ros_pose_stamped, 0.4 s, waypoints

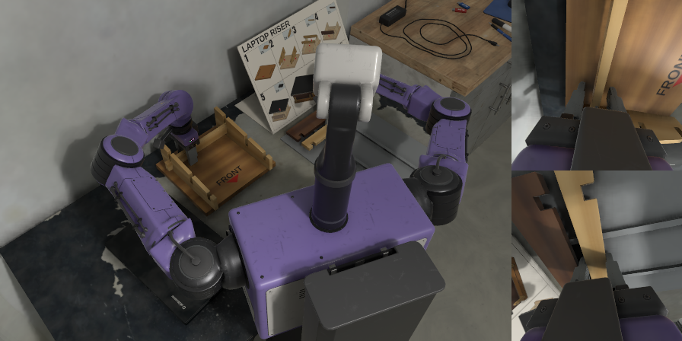R 586 -289 24, -5 11 -99, -92 -40 0, 33. L 606 186 42, 0 0 -100, -91 -40 0, 42. Base. Camera -364 242 1113, 61 -17 -77, -31 -95 -4
right_pose: {position: {x: 0.5858, y: -0.2886, z: 0.0239}, orientation: {x: -0.836, y: 0.545, z: 0.052, w: 0.034}}
right_gripper: {position: 0.0332}
left_pose: {position: {x: 0.6062, y: 0.1864, z: 0.0420}, orientation: {x: 0.838, y: -0.546, z: 0.001, w: 0.001}}
left_gripper: {position: 0.0418}
base: {forward: 0.0000, left: 0.0000, turn_left: 0.000}

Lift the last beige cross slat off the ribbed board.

right_pose: {position: {x: 0.5855, y: -0.2873, z: 0.0376}, orientation: {x: -0.836, y: 0.545, z: 0.052, w: 0.034}}
right_gripper: {position: 0.0002}
left_pose: {position: {x: 0.6065, y: 0.1864, z: 0.0546}, orientation: {x: 0.838, y: -0.546, z: 0.001, w: 0.001}}
base: {forward: 0.0002, left: 0.0000, turn_left: 0.000}
